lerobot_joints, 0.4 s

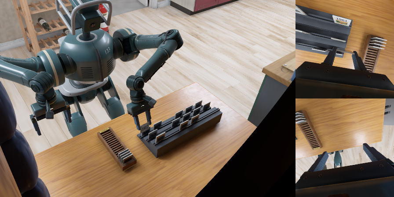R joints -19 127 34 105 -54 89 -148, 394 -326 1006, 0 0 -100, 0 -100 0, 110. L joints 117 18 -112 101 -87 70 -99, 488 35 882, 34 1 -94, 0 -100 -1, 49. Torso joints 252. Base. Camera 1162 -457 1772, -60 45 -66, 58 82 3
{"right_j1.pos": -19.3, "right_j2.pos": 126.9, "right_j3.pos": 33.5, "right_j4.pos": 105.1, "right_j5.pos": -54.4, "right_j6.pos": 89.3, "right_j7.pos": -148.1, "right_grip.pos": 100, "left_j1.pos": 116.9, "left_j2.pos": 17.8, "left_j3.pos": -112.3, "left_j4.pos": 100.7, "left_j5.pos": -86.8, "left_j6.pos": 69.7, "left_j7.pos": -99.1, "left_grip.pos": 45, "t1.pos": 251.9, "forward.pos": 0.0, "left.pos": 0.0, "turn_left.pos": 0.0}

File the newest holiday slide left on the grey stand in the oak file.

{"right_j1.pos": -19.3, "right_j2.pos": 126.9, "right_j3.pos": 33.5, "right_j4.pos": 105.1, "right_j5.pos": -54.3, "right_j6.pos": 89.3, "right_j7.pos": -148.1, "right_grip.pos": 100, "left_j1.pos": 111.7, "left_j2.pos": -0.9, "left_j3.pos": -108.7, "left_j4.pos": 80.4, "left_j5.pos": -85.1, "left_j6.pos": 71.9, "left_j7.pos": -99.5, "left_grip.pos": 40, "t1.pos": 251.9, "forward.pos": -0.2, "left.pos": 0.2, "turn_left.pos": 0.0}
